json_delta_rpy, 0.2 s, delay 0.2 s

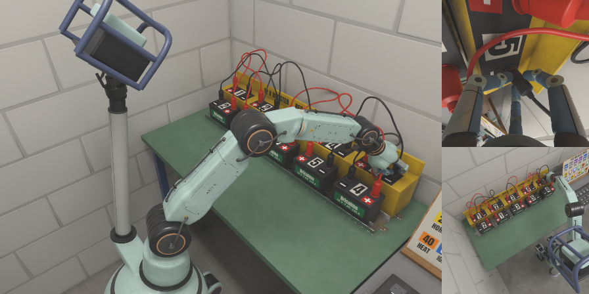R 688 -264 165, 60 -26 -76, 69 -32 65, 20, tips 0 -13 143, 17 13 145, -16 11 145. Base. Camera -265 -626 949, 45 65 -61, 80 -60 -5

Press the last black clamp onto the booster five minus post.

{"arm": {"position": {"x": -1.4, "y": 1.2, "z": 8.8}, "rotation": {"roll": -0.2, "pitch": -0.3, "yaw": 0.0}, "grip": 0.13, "thumb": {"thumb_x": 0.0, "thumb_y": -17.8, "thumb_z": 7.6}, "index": {"index_x": 21.5, "index_y": 12.5, "index_z": 12.7}, "middle": {"middle_x": -21.8, "middle_y": 11.9, "middle_z": 12.1}}}
